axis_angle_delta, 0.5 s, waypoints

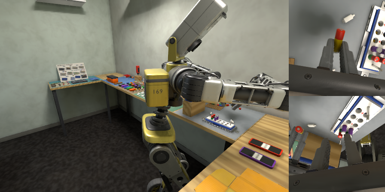R 416 45 134, -32 41 -85, -34 -89 -30, 26. L 429 157 96, 23 -38 -90, -81 -59 4, 12. Base. Camera -160 -718 498, 4 94 -33, 100 -6 -4

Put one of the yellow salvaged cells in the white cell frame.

right position: 3.0 -1.8 2.2; rotation: 0.75 0.64 -0.15 15.1
left position: -1.5 -9.0 2.9; rotation: -0.84 -0.52 -0.15 17.5; gripper: 0.0
base: 0.0 0.0 0.0
